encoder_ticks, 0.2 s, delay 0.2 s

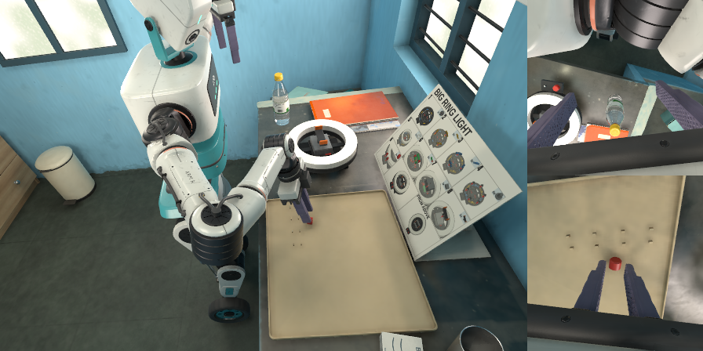R joints 99 68 -111 137 -112 78 -91, 367 -271 51, 24 -7 -97, 28 96 0, 30. L joints 133 58 -69 132 -30 111 -69, 184 223 342, 0 0 -100, -35 94 0, 128. Torso joints 404. Base. Camera 294 -822 789, -4 70 -71, 99 -6 -11
3173,2820,783,3608,774,2935,1010,30,3560,2713,1267,3548,1701,3316,1265,128,404,0,0,2048

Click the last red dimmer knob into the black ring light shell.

3130,2805,748,3593,707,2895,1033,30,3556,2718,1266,3557,1697,3310,1264,128,409,0,0,2048
